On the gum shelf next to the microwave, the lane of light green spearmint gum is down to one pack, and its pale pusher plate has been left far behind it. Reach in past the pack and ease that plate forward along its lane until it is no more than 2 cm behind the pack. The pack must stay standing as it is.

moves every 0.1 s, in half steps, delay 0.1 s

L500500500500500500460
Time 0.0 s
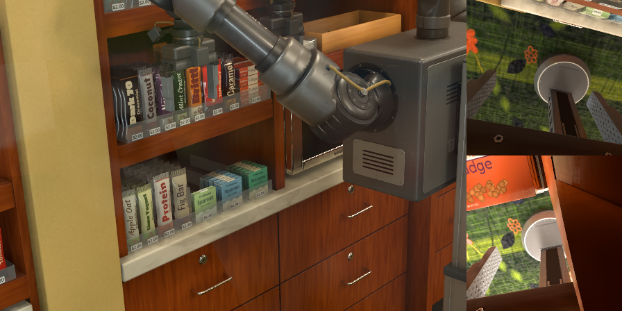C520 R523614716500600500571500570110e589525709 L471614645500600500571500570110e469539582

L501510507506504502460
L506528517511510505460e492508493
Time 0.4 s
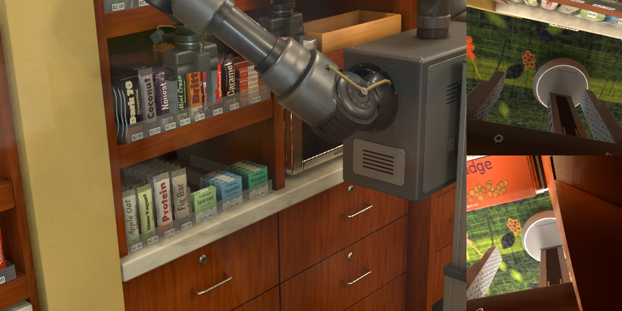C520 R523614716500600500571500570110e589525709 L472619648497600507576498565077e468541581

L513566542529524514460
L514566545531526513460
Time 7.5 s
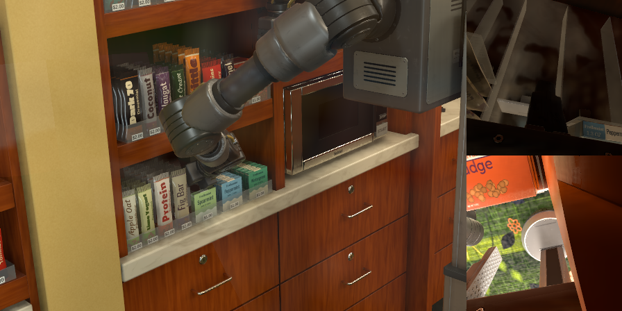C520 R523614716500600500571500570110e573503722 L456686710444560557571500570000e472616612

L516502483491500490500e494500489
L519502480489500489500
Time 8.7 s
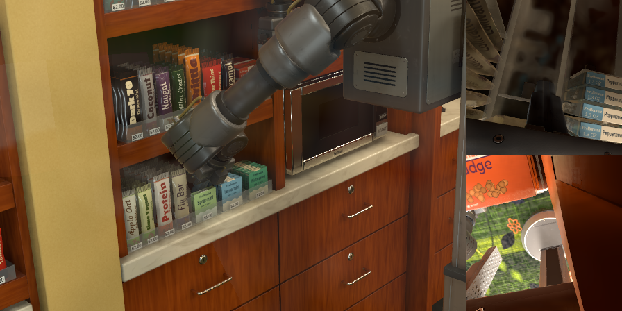C520 R523614716500600500571500570110e573504722 L466687700460582540571500570000e475622607

L507500494496500494500
L504500495497500497500
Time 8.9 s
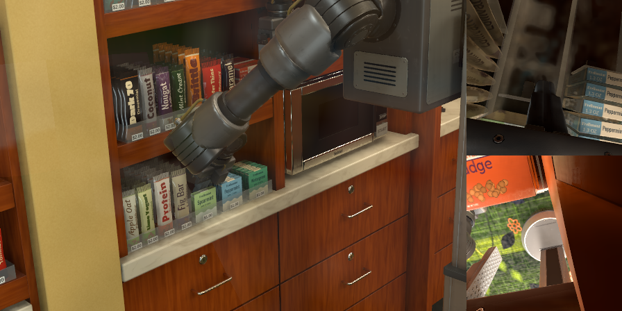C520 R523614716500600500571500570110e573504722 L467687699462584539571500570000e475623607

hold
L501500498498500499500
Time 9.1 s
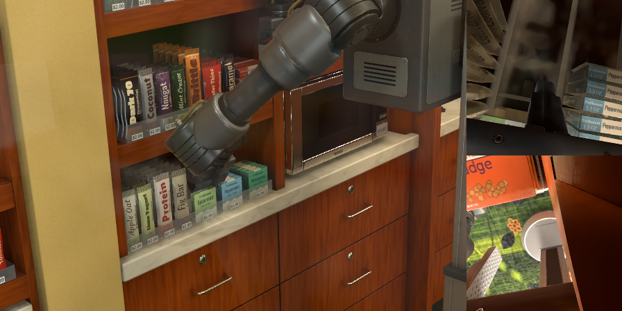C520 R523614716500600500571500570110e573504722 L467687699463585538571500570000e476623607

hold
hold
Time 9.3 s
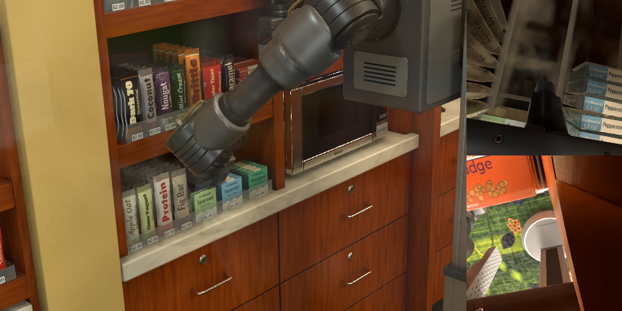C520 R523614716500600500571500570110e573504722 L467687698463585538571500570000e476623607

hold
L500492500505500504500e490492494
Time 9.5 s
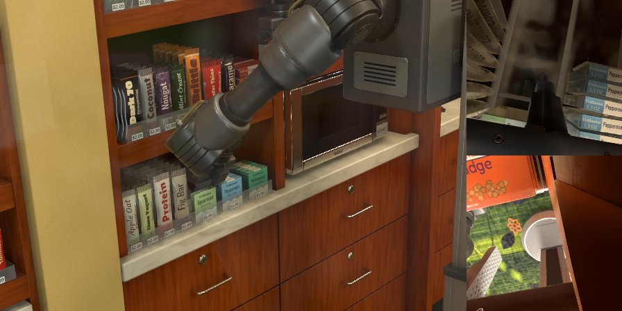C520 R523614716500600500571500570110e573503722 L467687698463585537571500570000e476623607

L503484499509500510500
L503474497517500516500
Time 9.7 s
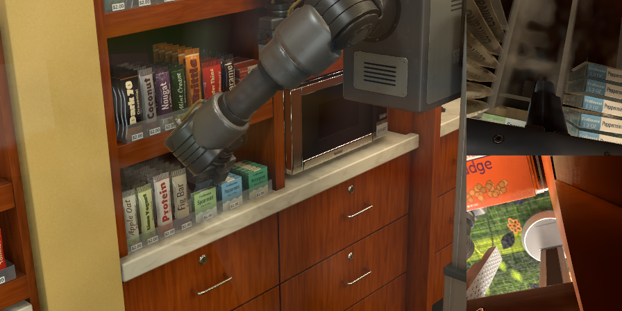C520 R523614716500600500571500570110e573504722 L467686698460583540571500570000e474622606

L509468493522502520500
L512458486524504521500
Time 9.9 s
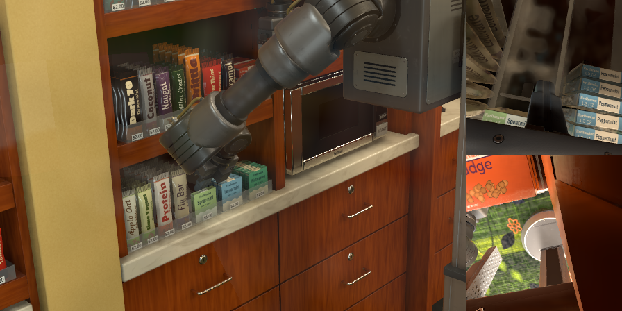C520 R523614716500600500571500570110e573504722 L468683698455577546571500570000e471620602

L517452479522508515500
L527454466512516503500e460458460
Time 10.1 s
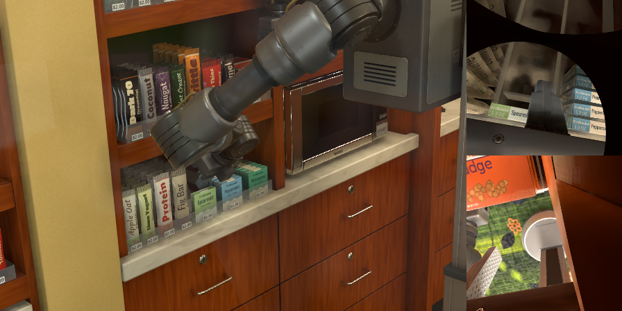C520 R523614716500600500571500570110e573504722 L470678696452570553573499568000e467615600

L536456454502524494500
L542452446498532495500
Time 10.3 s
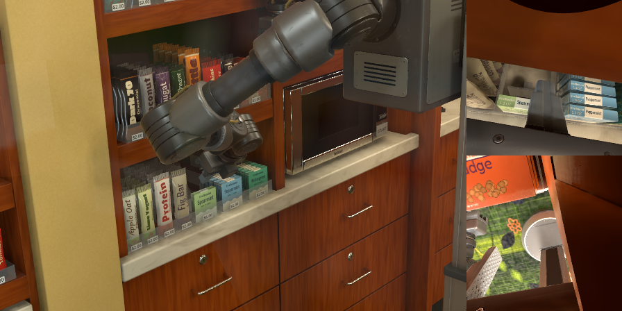C520 R523614716500600500571500570110e573503722 L473673692457570557578497562000e464612594

L542450444495536496500
L536450454489534495500e472458469
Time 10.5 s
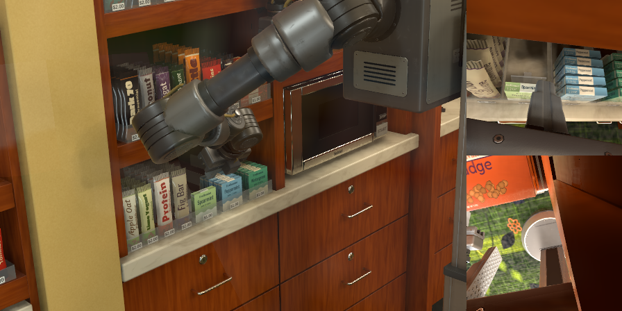C520 R523614716500600500571500570110e573503722 L478668686465571561585497552000e461609587

L529450466484530496540e471452503
L521452476480528496540
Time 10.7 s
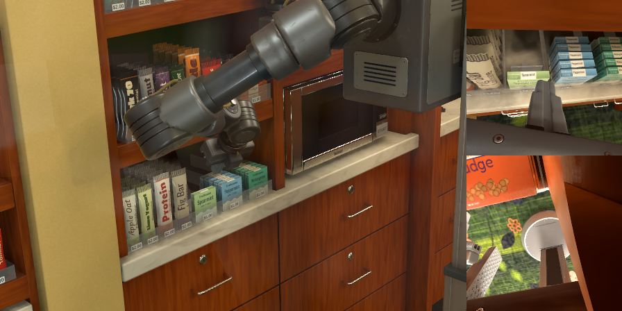C520 R523614716500600500571500570110e573504722 L481663682473574561590498543003e458604587

L517456479478528495540
L512452481478528495540
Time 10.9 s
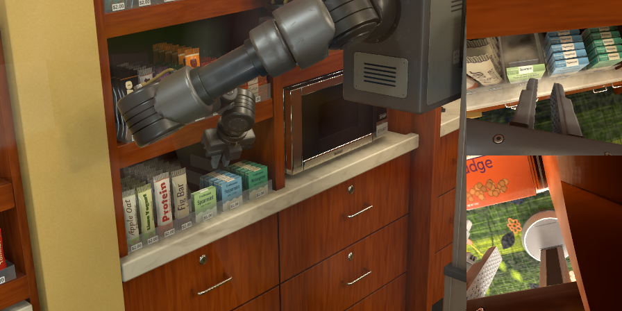C520 R523614716500600500571500570110e573504722 L483659680480579558594499534032e455599589

L510452480477526497540
L507452483477526497540
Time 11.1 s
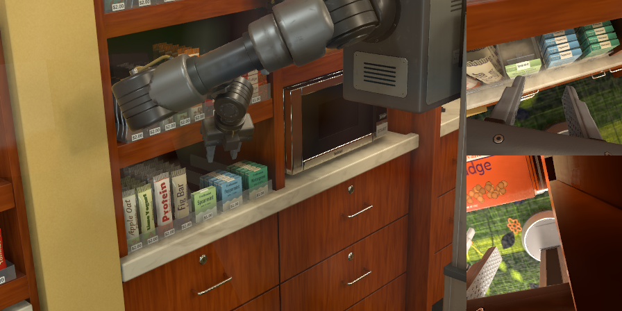C520 R523614716500600500571500570110e573504722 L484654678486583554597500525061e453592593

L505456489478524495540
L501462492482520497535e488446523
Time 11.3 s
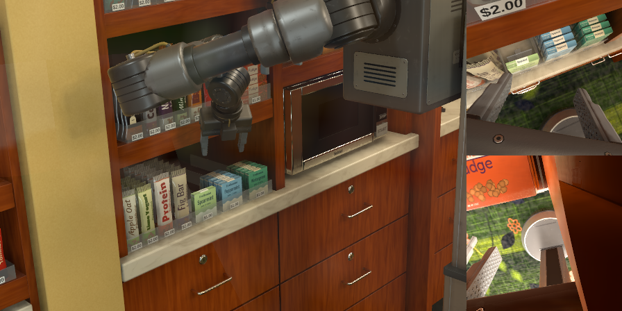C520 R523614716500600500571500570110e573504722 L485650676492587549599500516089e451587595

L502472496488516497500e491454516
L501484498492510499500
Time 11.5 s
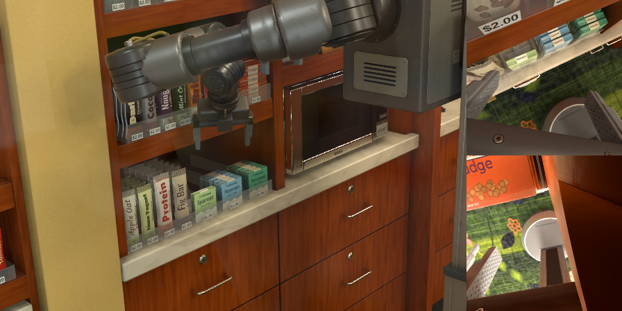C520 R523614716500600500571500570110e573503722 L485646676495589546599500510110e450582597

hold
hold
